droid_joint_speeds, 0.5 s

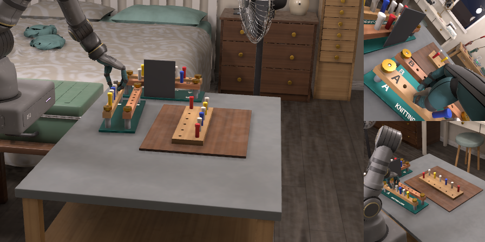R joints 5 30 60 131 -95 47 119, 354 259 87, 0 0 -100, 100 9 0, 10, tips 13 27 104, 17 49 104, 3 51 105. Torso joints 514. Base. Camera 834 -1588 662, -13 93 -34, 99 15 2

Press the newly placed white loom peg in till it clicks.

[0.08, -0.11, 0.09, 0.00, 0.15, -0.04, -0.12, 0.65, -0.002, -0.007, 0.000, 0.000, 0.013, 0.002, 0.002, 0.009, 0.000, 0.000, 0.000, 0.000, 0.000]
